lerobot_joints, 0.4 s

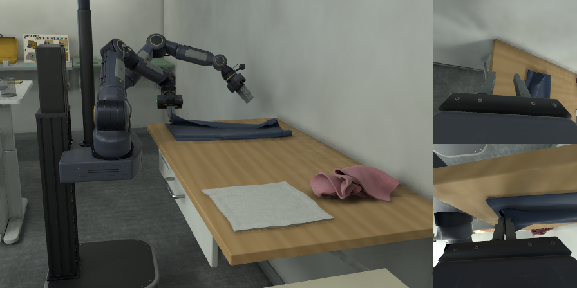R joints -86 73 -47 79 0 96 -49, 316 60 907, 1 -77 -64, 100 2 0, 3. L joints 18 42 30 70 -21 37 19, 700 187 967, 58 -37 -72, 7 -86 50, 40. Torso joints 436. Base. Camera 80 -1833 1354, 22 93 -28, 98 -22 3
{"right_j1.pos": -86.4, "right_j2.pos": 73.4, "right_j3.pos": -47.0, "right_j4.pos": 78.9, "right_j5.pos": -0.3, "right_j6.pos": 95.6, "right_j7.pos": -48.7, "right_grip.pos": 3, "left_j1.pos": 18.1, "left_j2.pos": 42.2, "left_j3.pos": 29.6, "left_j4.pos": 69.9, "left_j5.pos": -21.3, "left_j6.pos": 36.7, "left_j7.pos": 18.9, "left_grip.pos": 36, "t1.pos": 435.8, "forward.pos": 0.0, "left.pos": 0.0, "turn_left.pos": 0.0}

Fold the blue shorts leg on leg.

{"right_j1.pos": -86.4, "right_j2.pos": 73.5, "right_j3.pos": -46.9, "right_j4.pos": 78.9, "right_j5.pos": -0.3, "right_j6.pos": 95.6, "right_j7.pos": -48.7, "right_grip.pos": 37, "left_j1.pos": 18.1, "left_j2.pos": 42.3, "left_j3.pos": 29.6, "left_j4.pos": 69.9, "left_j5.pos": -21.3, "left_j6.pos": 36.7, "left_j7.pos": 18.9, "left_grip.pos": 36, "t1.pos": 435.8, "forward.pos": 0.0, "left.pos": 0.2, "turn_left.pos": 0.0}
